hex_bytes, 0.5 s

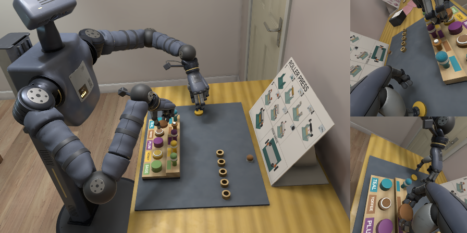R -113 724 907, 0 100 -1, 51 1 86, 31, tips 15 24 124, 24 69 125, 6 70 125, -10 42 56, -22 42 51. L 24 771 1074, 0 100 -1, -35 1 94, 47, tips 14 -15 124, 24 -77 125, 6 -78 126, -10 -40 66, -22 -39 59. Base. Camera 848, -5 61 79, 100 9 0

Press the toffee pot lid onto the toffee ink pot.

9CF906AA47EC7EC8A3D5B8008008008008008008008008008008008008008008007318D59878068148B481C800800800800800800800800800800800800800800800800800800
